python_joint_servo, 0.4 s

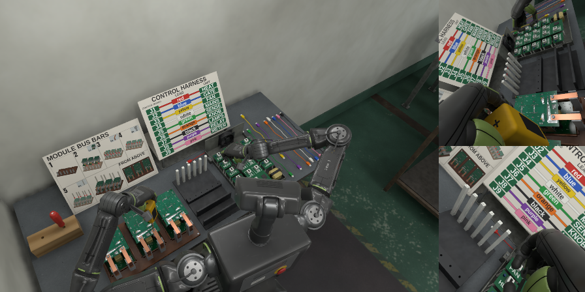R joints 121 52 -123 128 61 -47 64, 447 -135 173, 9 5 -100, 90 43 10, 9, tips 17 30 106, 18 64 108, 6 43 74, -10 40 66, -22 39 59. L joints 120 89 -88 128 117 -77 -6, 315 271 286, -1 -3 -100, -63 78 -1, 35, tips 16 -21 124, 21 -72 126, 5 -71 125, -13 -63 121, -27 -66 109. Torso joints 401. Base. Camera -271 324 1339, 55 -31 -78, -43 -90 5
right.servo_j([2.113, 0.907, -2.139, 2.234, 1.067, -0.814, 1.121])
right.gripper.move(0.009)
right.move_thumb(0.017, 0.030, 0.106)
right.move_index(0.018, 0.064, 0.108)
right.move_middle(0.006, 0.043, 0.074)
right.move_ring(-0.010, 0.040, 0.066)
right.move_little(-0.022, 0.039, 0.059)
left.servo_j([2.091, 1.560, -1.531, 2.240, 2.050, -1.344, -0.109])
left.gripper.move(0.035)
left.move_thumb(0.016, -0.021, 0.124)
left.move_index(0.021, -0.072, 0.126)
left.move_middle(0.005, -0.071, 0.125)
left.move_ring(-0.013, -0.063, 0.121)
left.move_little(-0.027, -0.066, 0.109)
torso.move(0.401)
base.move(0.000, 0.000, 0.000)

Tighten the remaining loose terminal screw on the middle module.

right.servo_j([2.114, 0.905, -2.139, 2.233, 1.069, -0.814, 1.121])
right.move_thumb(0.017, 0.029, 0.106)
right.move_index(0.017, 0.064, 0.107)
right.move_middle(0.006, 0.044, 0.074)
right.move_little(-0.021, 0.039, 0.058)
left.servo_j([2.079, 1.568, -1.542, 2.248, 2.043, -1.333, -0.117])
left.gripper.move(0.020)
left.move_thumb(0.020, -0.062, 0.108)
left.move_index(0.020, -0.045, 0.117)
left.move_middle(0.006, -0.056, 0.120)
left.move_ring(-0.013, -0.063, 0.122)
left.move_little(-0.028, -0.066, 0.109)
